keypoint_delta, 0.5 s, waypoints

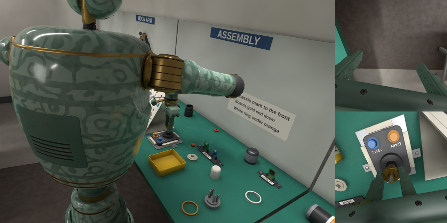R 47 537 941, 0 100 0, -43 0 90, 29. L -526 443 1102, -1 100 0, -98 -1 -18, 110. Base. Camera 623, 3 44 90, 100 -8 0

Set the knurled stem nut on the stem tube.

R500500501511500491489500509 L500500500
